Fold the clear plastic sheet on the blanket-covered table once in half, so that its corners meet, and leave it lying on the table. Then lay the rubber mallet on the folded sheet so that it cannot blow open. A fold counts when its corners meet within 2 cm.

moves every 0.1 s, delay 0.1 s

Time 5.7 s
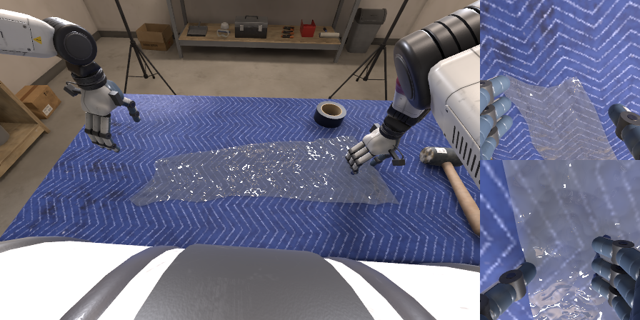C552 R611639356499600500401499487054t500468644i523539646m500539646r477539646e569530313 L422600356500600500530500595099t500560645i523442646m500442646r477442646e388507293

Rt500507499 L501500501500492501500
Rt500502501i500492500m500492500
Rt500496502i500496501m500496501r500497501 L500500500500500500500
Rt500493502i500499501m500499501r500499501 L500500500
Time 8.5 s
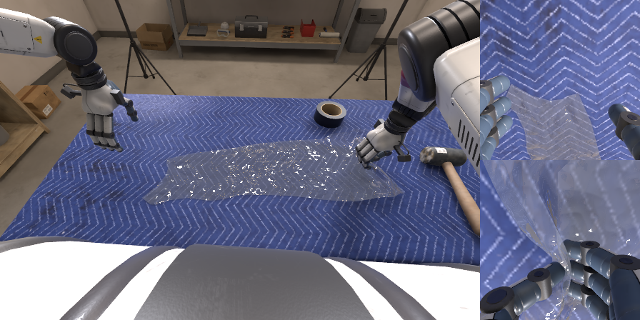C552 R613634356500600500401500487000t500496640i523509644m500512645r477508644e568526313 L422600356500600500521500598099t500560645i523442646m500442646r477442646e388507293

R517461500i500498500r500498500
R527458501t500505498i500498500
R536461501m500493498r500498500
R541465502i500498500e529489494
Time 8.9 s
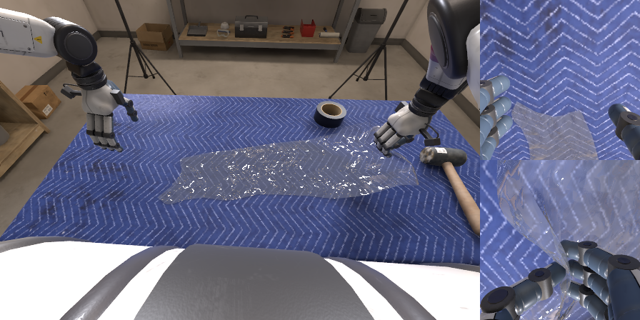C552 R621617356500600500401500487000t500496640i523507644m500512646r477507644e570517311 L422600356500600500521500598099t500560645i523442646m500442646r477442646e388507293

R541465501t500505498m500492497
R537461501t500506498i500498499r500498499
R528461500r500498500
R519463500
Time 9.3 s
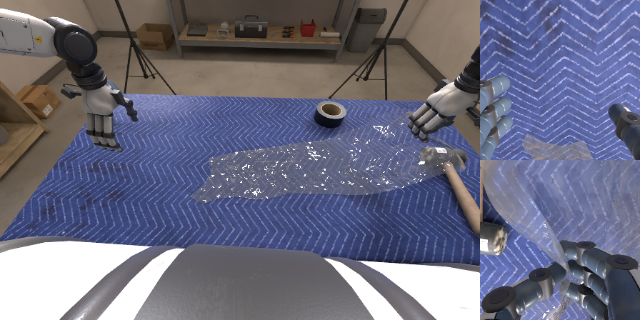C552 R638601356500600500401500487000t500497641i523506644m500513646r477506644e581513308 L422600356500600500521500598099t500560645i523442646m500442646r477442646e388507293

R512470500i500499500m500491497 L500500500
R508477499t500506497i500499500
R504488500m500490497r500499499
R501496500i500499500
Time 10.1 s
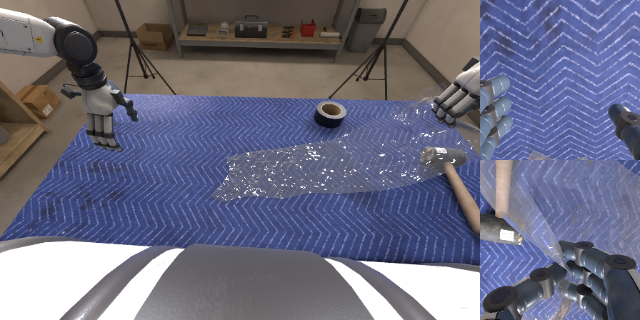C552 R643589356500600500401500487000t500497641i523504644m500513647r477504644e585508306 L422600356500600500521500598099t500560645i523442646m500442646r477442646e388507293

Ri500499500
Rt500507497
hold
Rr500499500
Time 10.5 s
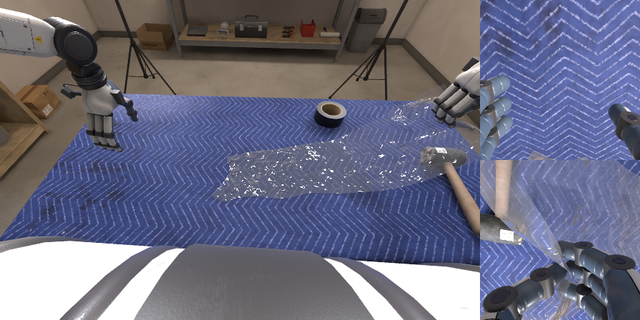C552 R643589356500600500401500487000t500498641i523504644m500513647r477503644e585508306 L422600356500600500521500598099t500560645i523442646m500442646r477442646e388507293

Rm500489496
Ri500499500
Rr500499500
R493498500
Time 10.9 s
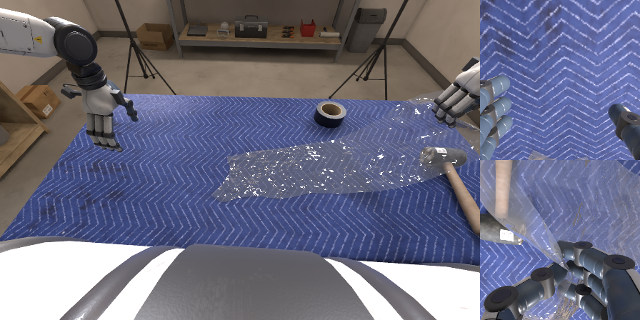C552 R642589356500600500401500487000t500498641i523503644m500513647r477503644e585508306 L422600356500600500521500598099t500560645i523442646m500442646r477442646e388507293

R483495500500499502500t500507497
R471491500500499503500
R462488500499499503500m500488496e477481496
R456487499499498504500i500499500r500499500e473480495
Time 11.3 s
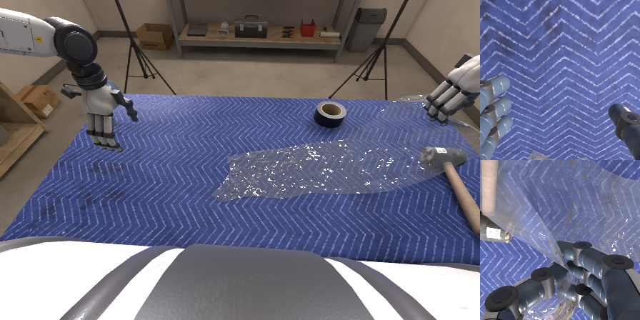C552 R634586356497600500401497486000t500498642i523503644m500514647r477503644e580505306 L422600356499600500521500598099t500560645i523442646m500442646r477442646e388507293

R452486499499498505500e471481494
R450487500499499505500
R449488500499499505500t500508496r500498499
R449491499499498505500
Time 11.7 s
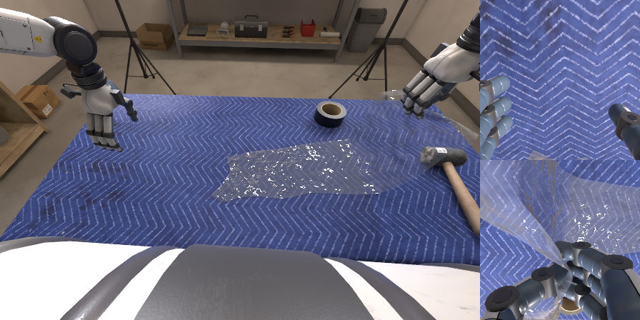C552 R613580356491600499402491484000t500498642i523502644m500514648r477502644e567496303 L422600356499600500521500598099t500560645i523442646m500442646r477442646e388507293

R449494500499498505500
R448498501499498505500i500499500
R448501501499499505500m500487495e478493493
R448504500499499506500e485490491
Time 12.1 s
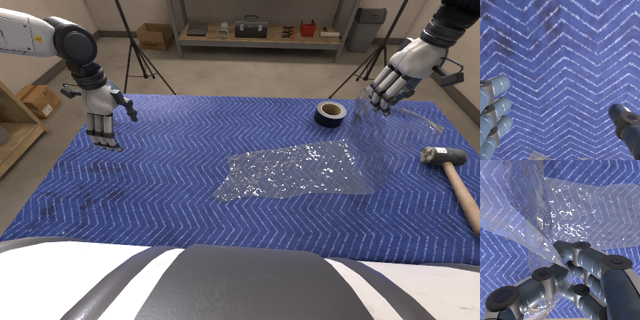C552 R591579356485599498403485481000t500498642i523502644m500514648r477501643e554492300 L422600356499600500521500598099t500560645i523442646m500442646r477442646e388507293

R449507500499498506500e492489491
R450510501499498505500e496491493
R450512501499498505500e496494495
R450514501499498505500e497496496
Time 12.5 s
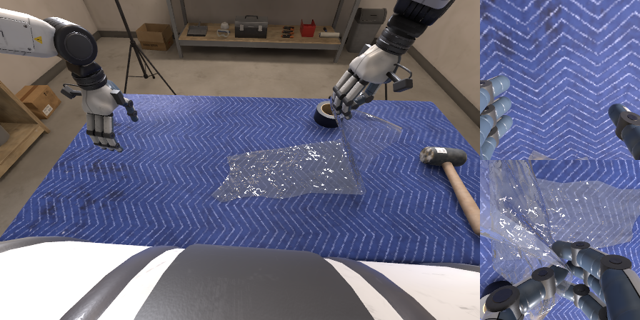C552 R569582356478597496405478479000t500498642i523501644m500514648r477501643e549488297 L422600356499600500521500598099t500560645i523442646m500442646r477442646e388507293

R451515500499499505500e496500499
R451517500499499505500e499501500
R452519499500498505500e499504503
R453521498500498506500e500506504
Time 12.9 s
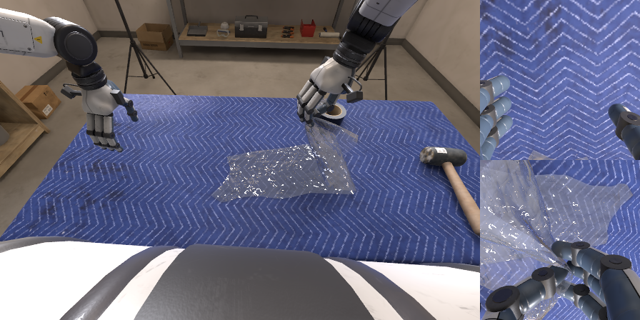C552 R547589356472596494407471478000t500498642i523501644m500514648r477501643e547488296 L422600356500600500521500598099t500560645i523442646m500442646r477442646e388507293

R454523498500499505500e499509506
R455525498500499505500e500512508
R455526497499499505500e499515509
R457528496499498505500e498519511
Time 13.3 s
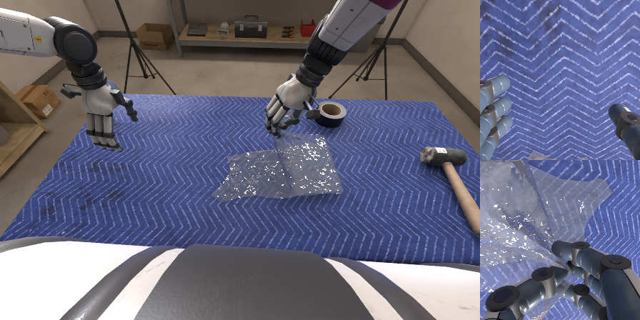C552 R527599355465593492410464476000t500499642i523501644m500514648r477501643e546492298 L422600356500600500521500598099t500560645i523442646m500442646r477442646e388507293

R459531496500498505500e501521512
R460533496500499506500e503524513
R463536495500499506500e499530514
R468535496500499505500e498530512
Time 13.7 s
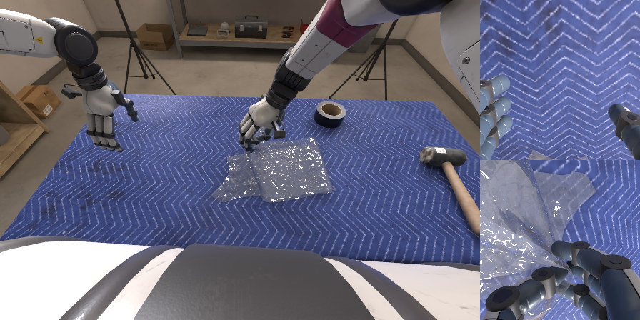C552 R510613353459591490413458474000t500499642i523501644m500514648r477501643e546502304 L422600356500600500521500598099t500560645i523442646m500442646r477442646e388507294

R473533496500499504500e502530512
R480527497500499503500e503525509
R486522497500499503500e502520506
R492512499
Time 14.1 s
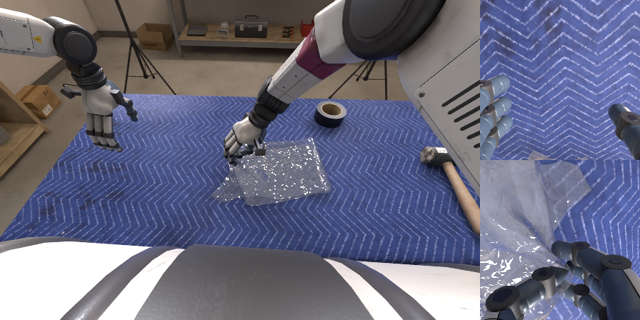C552 R499625351454588489416453473000t500499642i523501644m500514648r477501643e545514308 L422600356499600500521500598099t500560645i523442646m500442646r477442646e388507293

R497505499
hold
hold
hold
hold
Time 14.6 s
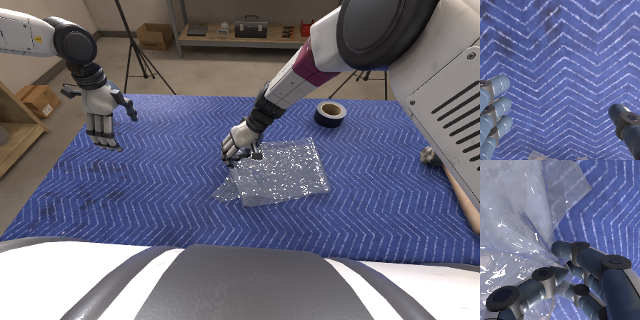C552 R498628351453588489416452473000t500499642i523501644m500514648r477501643e545517309 L422600356500600500521500598099t500560645i523442646m500442646r477442646e388507293

Rt500502499i500503501m500490497r500503501
Rt500492502i500509502m500496498r500509503
Rt500486503i500512503m500500499r500513503
Rt500486503i500510502
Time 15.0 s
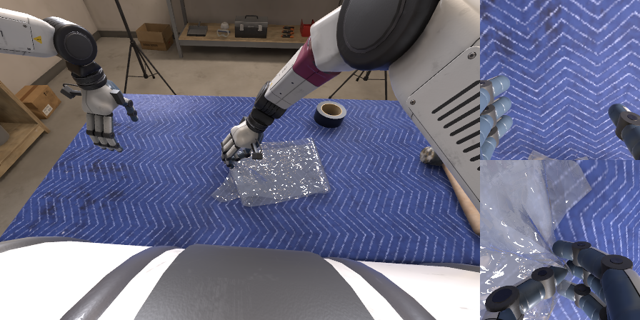C552 R498628351453588489416452473000t500497642i523504645m500513648r477503644e545517309 L422600356500600500521500598099t500560645i523442646m500442646r477442646e388507293

Rt500489502
Rt500495501
Rt500499500
Rt500496500i500505500m500505500r500505500
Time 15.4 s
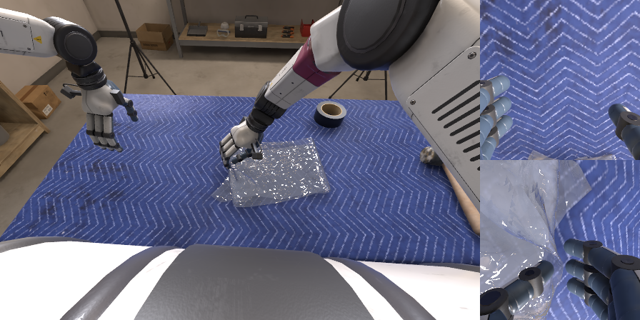C552 R498628351453588489416452473012t500484645i523513647m500514647r477514646e545517309 L422600356500600500521500598099t500560645i523442646m500442646r477442646e388507293

Rt500494500i500506500m500506500r500506500
Rt500495500
hold
hold
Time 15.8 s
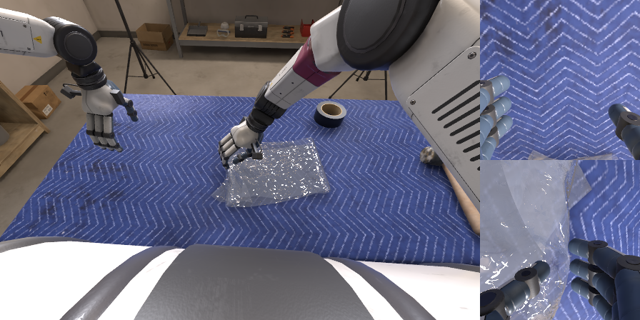C552 R498628351453588489416452473021t500480645i523518647m500518647r477519647e545517309 L422600356500600500521500598099t500560645i523442646m500442646r477442646e388507293

Ri500501500
Rt500495500i500505500m500505500r500504500
Rt500493500i500506500m500507500r500506500
Rt500494500
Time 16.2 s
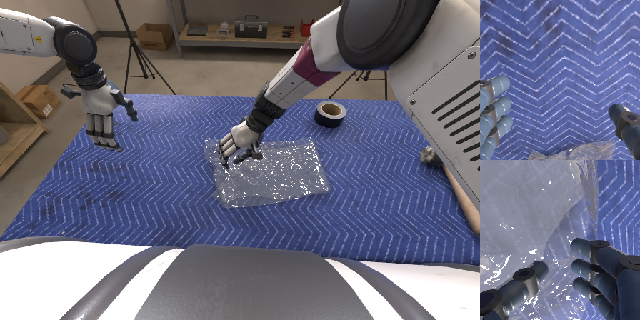C552 R498628351453588489416452473024t500478645i523520647m500520647r477520647e545517309 L422600356500600500521500598099t500560645i523442646m500442646r477442646e388507293

Ri500503500
hold
hold
R500499500t500496500i500505500m500504500r500505500
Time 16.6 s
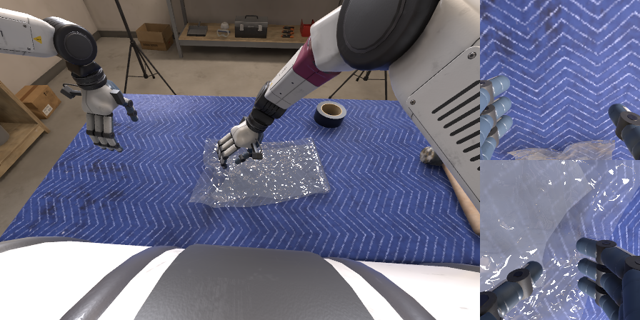C552 R498628351453588489416452473036t500473645i523525647m500526647r477526647e545517309 L422600356500600500521500598099t500560645i523442646m500442646r477442646e388507293

R501494500500501499500t500487500i500513500m500512500r500513500
R502488500t500479500i500521500m500520500r500521500
R503480501501502499500t500474500i500526500m500526500r500526500
R505474501502502498500t500471499i500528499m500528499r500524499
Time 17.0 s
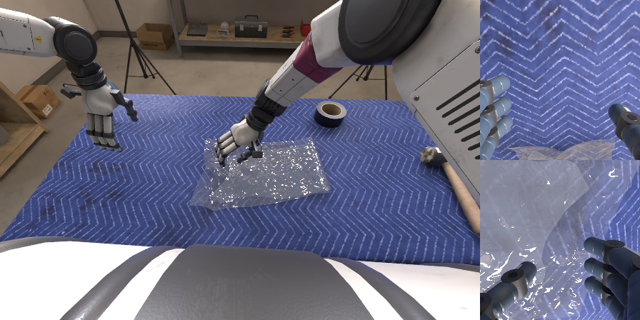C552 R498625351454588490416453473055t500463645i523536647m500536647r477536647e545514308 L422600356500600500521500598099t500560645i523442646m500442646r477442646e388507293

R507466501502502498500t500470499i500528499m500528499r500523500e500469489
R510460500502503497500t500478500i500521499m500521499r500518500e503466487
R519457501502504497500t500488500
R530460501502504497500r500507500
